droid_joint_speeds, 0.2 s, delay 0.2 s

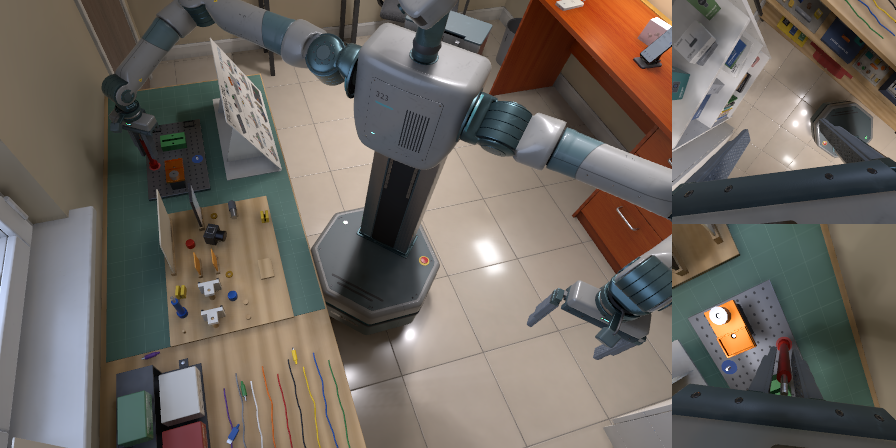R joints 51 96 -76 88 -85 65 -22, 363 -751 843, 0 0 -100, 23 -97 0, 27. L joints 145 84 -129 113 101 -102 29, 433 531 1089, 0 0 -100, 0 -100 0, 128. Torso joints 708. Base. Camera 930 214 1928, -49 -23 -84, -48 87 5

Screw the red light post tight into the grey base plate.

[-0.03, 0.00, 0.03, 0.00, 0.00, 0.00, 1.03, 1.00, 0.00, 0.00, 0.00, 0.00, 0.00, 0.00, 0.00, 0.00, 0.000, 0.000, 0.000, 0.00]
